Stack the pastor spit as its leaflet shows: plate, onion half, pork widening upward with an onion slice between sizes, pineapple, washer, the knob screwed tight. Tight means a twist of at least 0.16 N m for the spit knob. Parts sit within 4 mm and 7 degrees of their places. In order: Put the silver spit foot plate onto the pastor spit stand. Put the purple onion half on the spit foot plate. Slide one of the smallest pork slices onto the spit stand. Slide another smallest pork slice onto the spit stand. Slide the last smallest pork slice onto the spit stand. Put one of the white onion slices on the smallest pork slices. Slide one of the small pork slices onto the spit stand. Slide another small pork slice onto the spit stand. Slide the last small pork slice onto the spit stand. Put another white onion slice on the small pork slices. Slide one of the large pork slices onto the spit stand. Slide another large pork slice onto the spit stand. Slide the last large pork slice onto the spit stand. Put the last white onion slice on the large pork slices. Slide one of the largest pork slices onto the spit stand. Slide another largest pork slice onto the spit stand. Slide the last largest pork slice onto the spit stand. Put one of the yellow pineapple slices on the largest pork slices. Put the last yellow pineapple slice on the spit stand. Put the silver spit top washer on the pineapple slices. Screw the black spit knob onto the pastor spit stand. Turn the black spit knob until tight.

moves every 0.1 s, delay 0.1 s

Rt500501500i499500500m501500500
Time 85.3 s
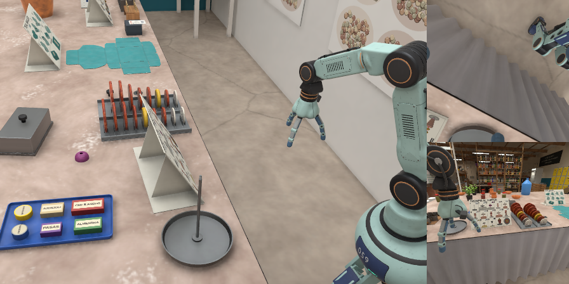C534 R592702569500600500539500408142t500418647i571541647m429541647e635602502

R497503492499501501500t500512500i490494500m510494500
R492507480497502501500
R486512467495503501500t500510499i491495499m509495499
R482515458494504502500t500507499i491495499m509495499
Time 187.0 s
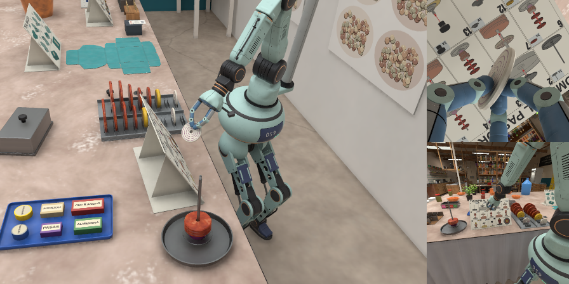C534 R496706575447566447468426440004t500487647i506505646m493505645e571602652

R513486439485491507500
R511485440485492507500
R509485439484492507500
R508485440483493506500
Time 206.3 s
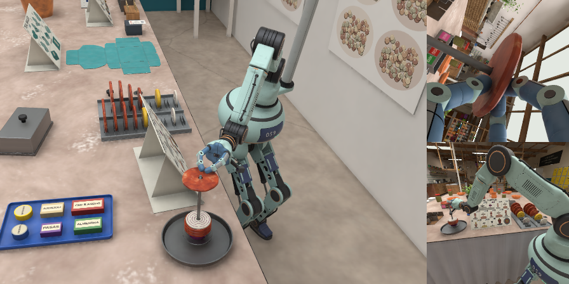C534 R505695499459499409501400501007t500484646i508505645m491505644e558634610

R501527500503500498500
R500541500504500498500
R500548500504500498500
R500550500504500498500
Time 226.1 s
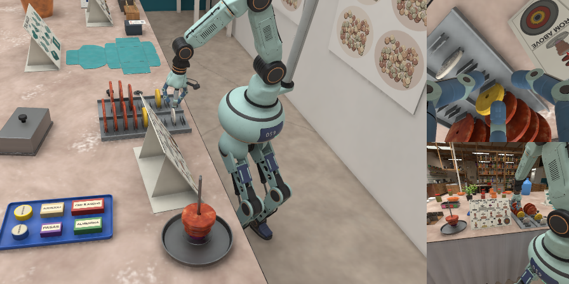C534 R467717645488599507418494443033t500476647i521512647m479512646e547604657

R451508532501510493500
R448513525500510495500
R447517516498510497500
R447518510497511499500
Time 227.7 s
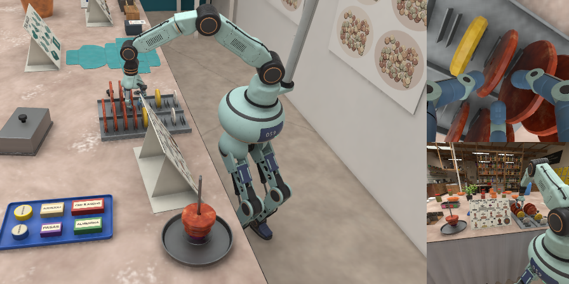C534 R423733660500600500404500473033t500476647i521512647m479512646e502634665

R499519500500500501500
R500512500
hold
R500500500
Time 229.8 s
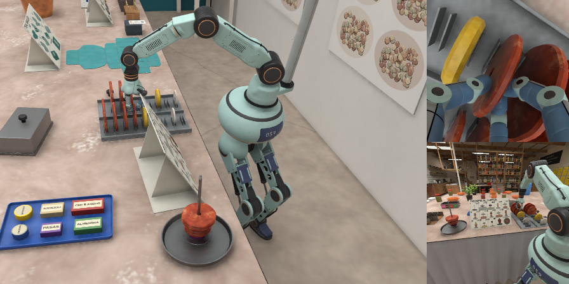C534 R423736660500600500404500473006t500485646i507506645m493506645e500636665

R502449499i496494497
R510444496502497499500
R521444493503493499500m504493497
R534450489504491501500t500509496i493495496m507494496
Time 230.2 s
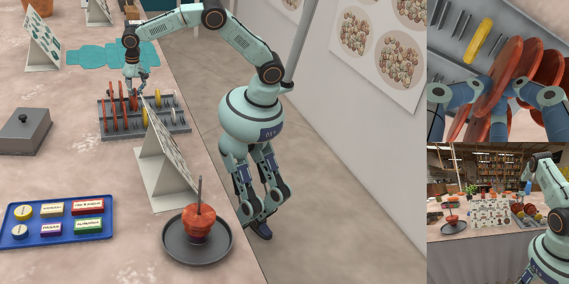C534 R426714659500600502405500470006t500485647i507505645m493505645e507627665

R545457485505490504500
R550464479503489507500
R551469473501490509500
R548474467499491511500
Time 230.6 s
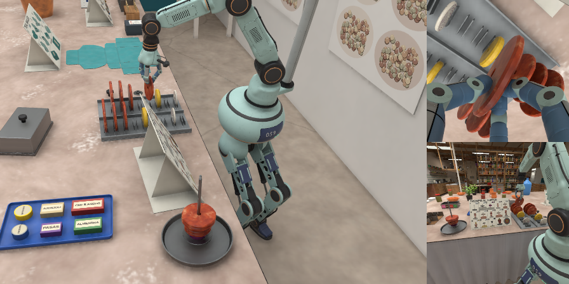C534 R445696651490599506411494456006t500485647i506506645m493505645e529611662

R546478462497491512500
R543483457494490513500
R541486454492490514500
R539489451490491514500
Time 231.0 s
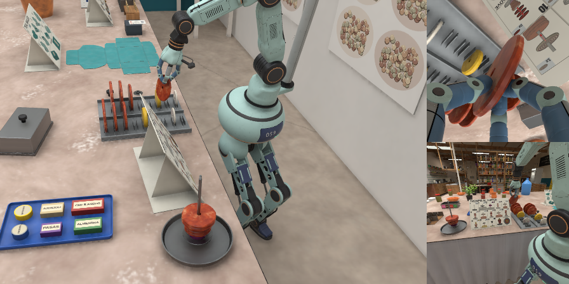C534 R466687630467594496423471444006t500485647i506506645m493505645e563599662

R537491449488491513500i495494496m507494495
R533492448487490512500
R531493447486490511500
R530494447485491510500
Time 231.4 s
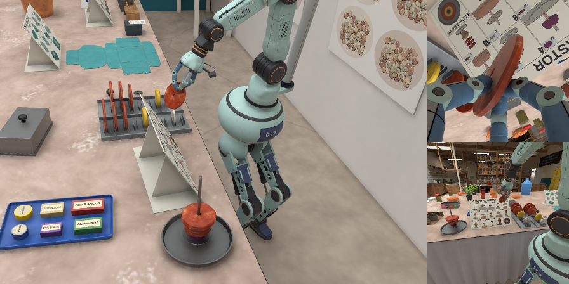C534 R480683606451583474439446441006t500485647i507505645m493505645e578598667

R528494445484490510500
R526493442484490510500
R524494442484491509500
R521495442483491508500
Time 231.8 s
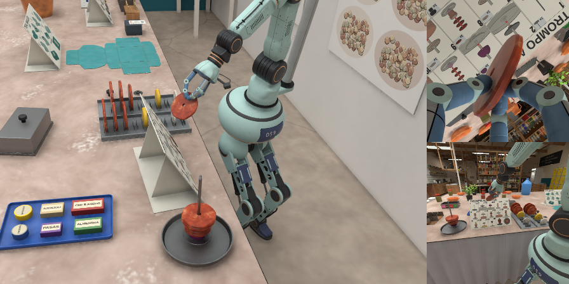C534 R490680584445569452455428447006t500485647i507505645m493505645e581598668

R519496441483492508500
R518497439484492508500
R517499437484492508500
R514503438485492508500
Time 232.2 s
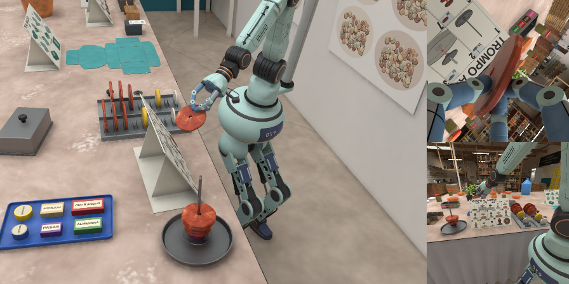C534 R497678558444548432470412462006t500485647i507505645m493505645e577599660

R511505440486492508500
R509508440485492508500
R509510439485492508500
R509512440486492508500
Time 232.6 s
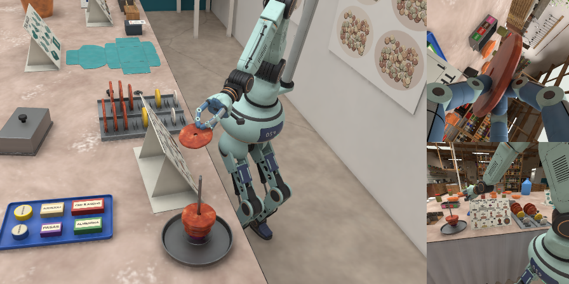C534 R502679532448526419485403479006t500485647i507505645m493505645e570606642

R508514442486492508500
R506514447487493508500
R505513455488494507500
R504511466491495505500
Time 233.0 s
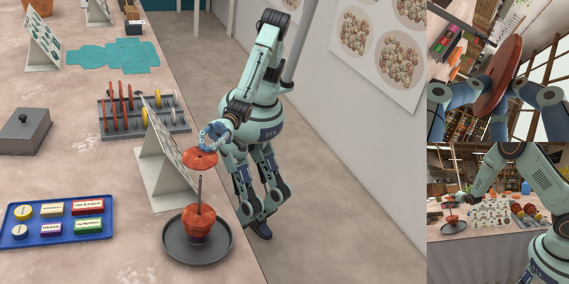C534 R505684505456502410499400499006t500485647i507505645m493505645e562624618

R502508477494497503500
R499504489496498502500
hold
R499501500
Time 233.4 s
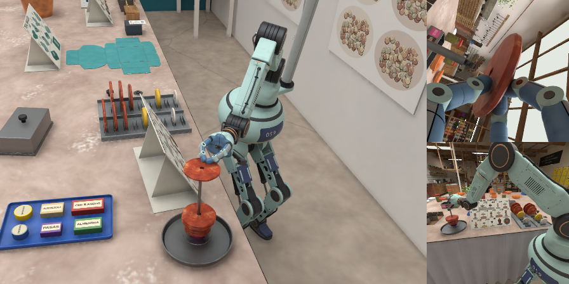C534 R506686498459495409502400505006t500485647i507505645m493505645e560630613

hold
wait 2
R499500500
R499500500
hold
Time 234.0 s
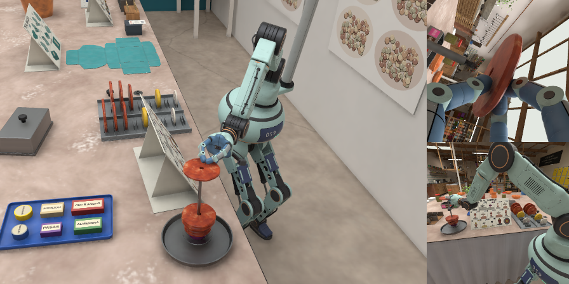C534 R506686498459495409502400505006t500485647i507505645m493505645e560631613

hold
R499501500
R499504500501500500500
R500505501502500499500
R500505501502500499500
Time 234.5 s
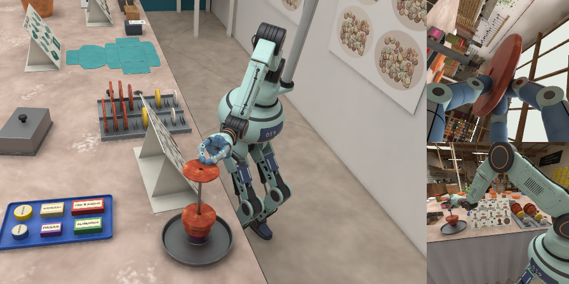C534 R506688498459496409502400504006t500485647i507505645m493505645e559631612

R500504501502500499500
R499505500502500499500
R499505500i494495496
R500506500
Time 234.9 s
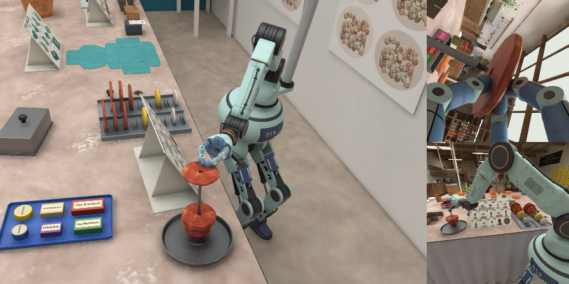C534 R505690499459499409500400501006t500485647i507505645m493505645e559631613

R500506500
R500505500
R500505500
R500505500
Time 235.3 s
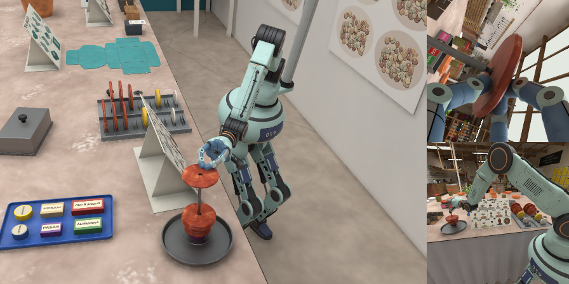C534 R505693499459499409500400501006t500485647i506506645m493505645e559632612

R500505500
R500506500
R501505500
hold
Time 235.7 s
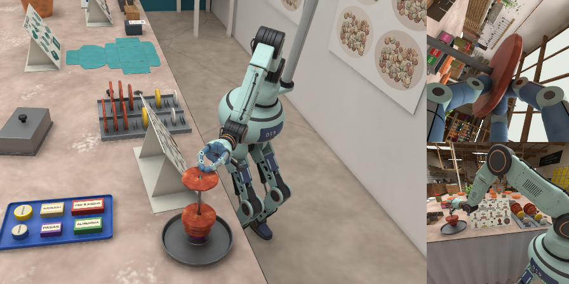C534 R505695499459499409500400501006t500485647i506506645m493505645e559634610

R500500501
hold
hold
hold
hold
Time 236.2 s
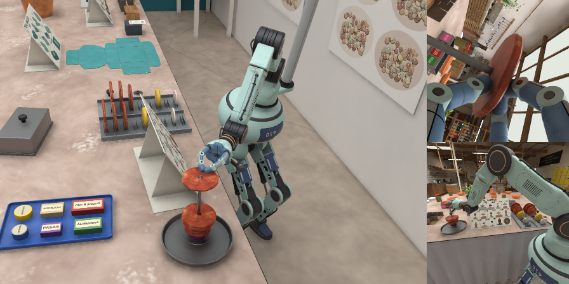C534 R505695499459499409500400501006t500485647i506506645m493505645e559634610

R501499500
hold
hold
hold
R500510500501500500500
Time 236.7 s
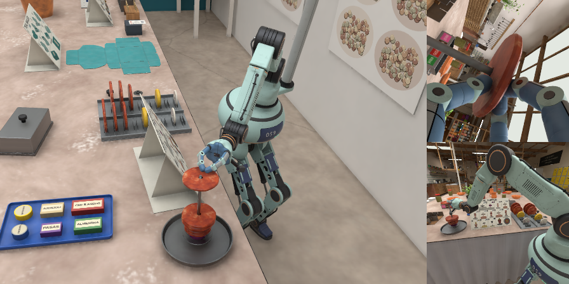C534 R506695499459499409500400501006t500485647i506506645m493505645e559634610

R500522500503500499500
R499533499504500499500
R499540499505500499500
R500540500505500498500
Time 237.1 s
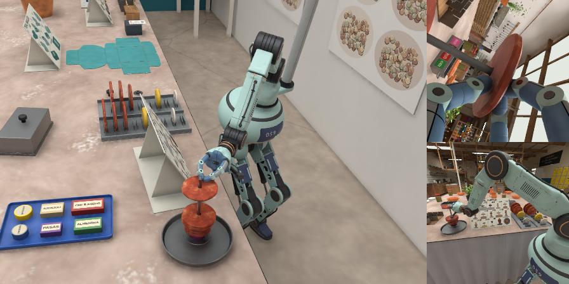C534 R505709498459505409499400495006t500485647i506506645m493505645e557640606

R500536500504500498500
R500528500503500499500
R500519501503500499500
R500510501
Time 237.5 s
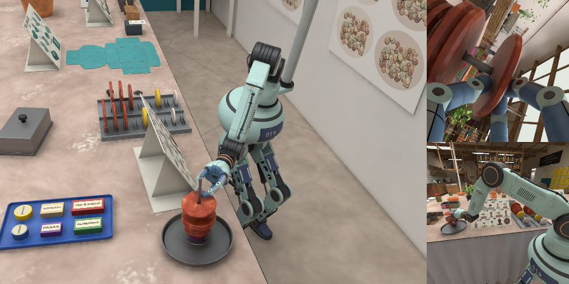C534 R505722498459511409496401489006t500485647i506506645m493505645e556646603

hold
hold
hold
R501501499507500497500t500504498i497497498m504497498
R501501499514500494500t500499500i499500500m501500500
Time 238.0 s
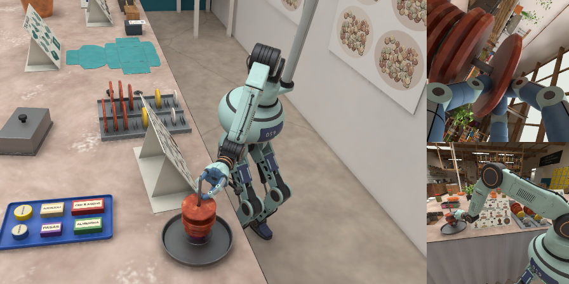C534 R505723499459512409496401489006t500485647i506506645m493505645e556647603

R501499500516500493500t500498500i502501500m498501500
R502499502516500493500t500497500i504502500m496502500
R502500506512500495500t500493499i509505500m491505500
R503500508508500497500t500493499i510504501m490504501
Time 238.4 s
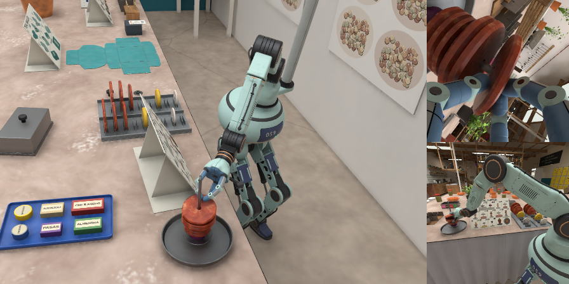C534 R506723499462535415486406468011t500481647i508507645m492507645e557639607

R504502510t500494499m492503501
R505503512i505501501
R506502514
R508500517t500501500m499500500
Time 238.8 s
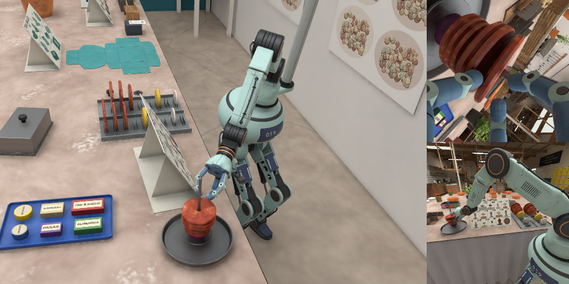C534 R508724504463542417484409461030t500473646i518511646m482511646e559635610

R509500521t500504500m499500500
R509500524501500500500
R503501533506501500500
R496502542510502500500
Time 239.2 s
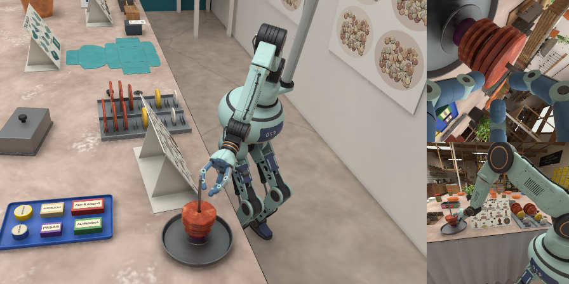C534 R512725512463542417484409461029t500476646i519511646m481511646e560631612

R490502551513503500500
R487503557515504500500
R485503560515505500500
R484503560515505500500
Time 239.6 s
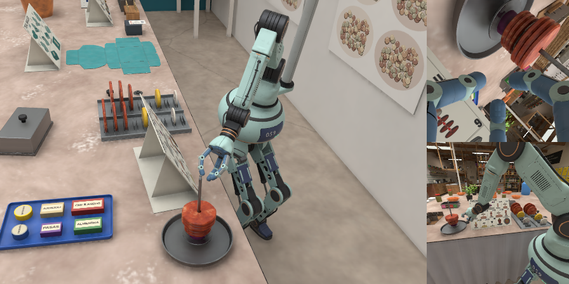C534 R509726534460556428482418446028t500477646i519511646m481511646e562620622

R483503559514505499500
R483502560514506499500
R483501560513507498500
R484501560513507498500
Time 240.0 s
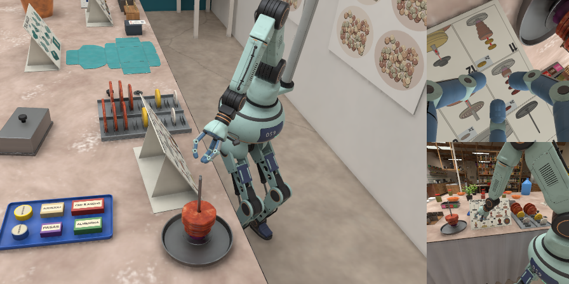C534 R502728561456570444477431432028t500477646i519511646m481511646e562612633

R483501560512507498500
R483501559511508497500
R482502559511509496500
R482502561511509495500
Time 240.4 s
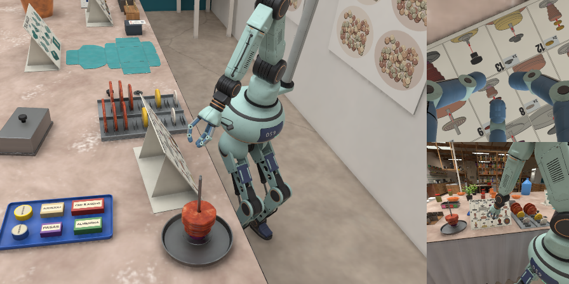C534 R495728591454581463465446424028t500477646i519511646m481511646e562605645

R482502561511510494500
R481502560510511493500
R481502560509511493500
R482503560508511493500
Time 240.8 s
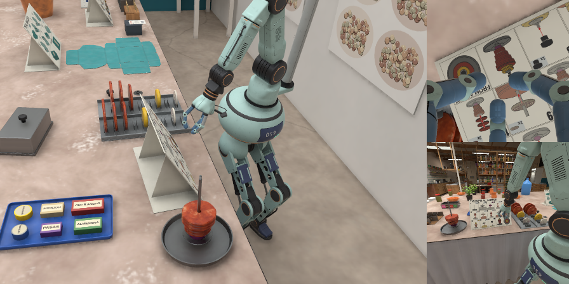C534 R490729613457588480451459423028t500477646i519511646m481511646e561603651

R483503559507512493500
R483503558506512493500
R483503558505513492500
R484503557505513492500
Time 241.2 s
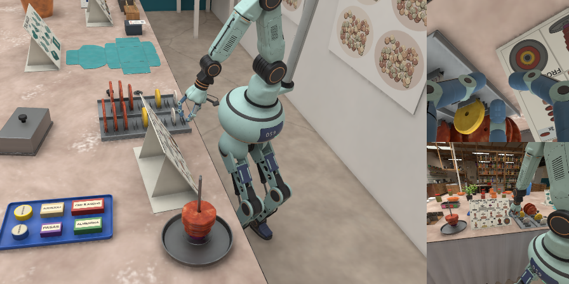C534 R484731639466594495435472429028t500477646i519511646m481511646e556602656

R484503558504513492500
R484504557503513492500
R484504556502513492500
R484504557501513491500
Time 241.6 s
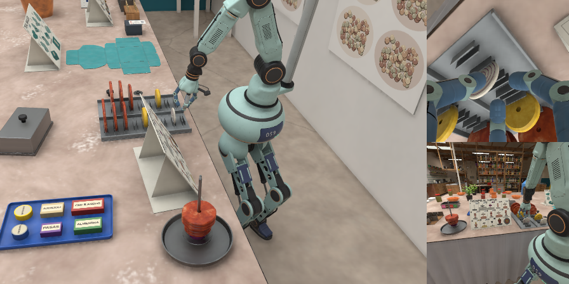C534 R478732664478597504420484442028t500477646i519511646m481511646e546603663

R484504556500513492500
R484504556499512493500
R484504556498511493500
R484505556498511494500
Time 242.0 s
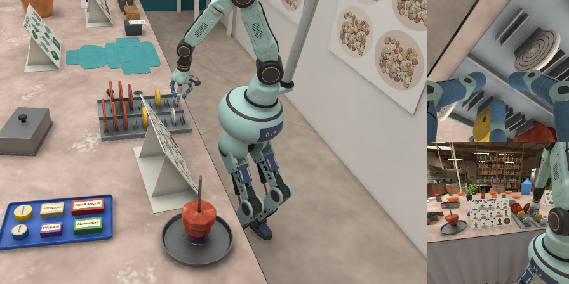C534 R471734692492600505409495460028t500477646i519511646m481511646e531607678

R486505550498509496500
R488505543498507497500
R491504532498505498500
R494503522499503499500
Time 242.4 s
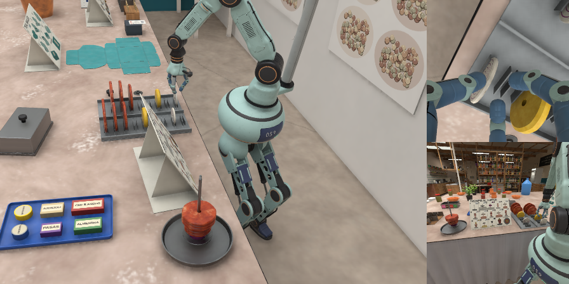C534 R467736710499600501405499470028t500477646i519511646m481511646e525611688

R497501511
R499500503500501500500
R500500500
hold
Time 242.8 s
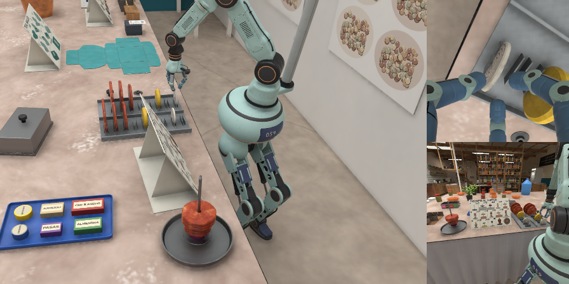C534 R465736717500600500404500473028t500477646i519511646m481511646e522613692

R500502500
R499511501
R498520502501500500500
R498522502
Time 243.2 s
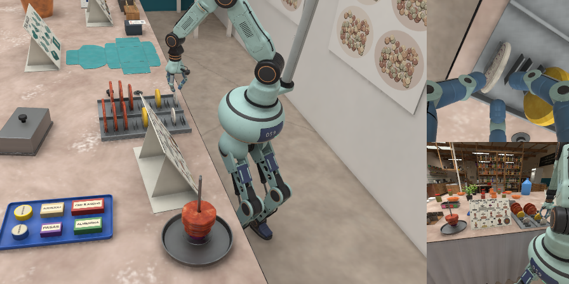C534 R465738717500600500404500474028t500477646i519511646m481511646e521614693

R499518501
R500511500
hold
hold
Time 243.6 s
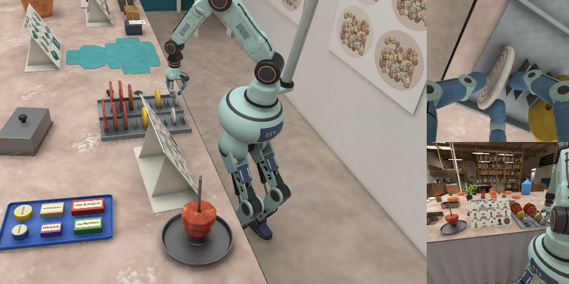C534 R465746717500600501404500474028t500477646i519511646m481511646e516618694

hold
Rt500504500i497498500m504498500
hold
Ri496498500m504498500
Rt500504500i496498500m504498500
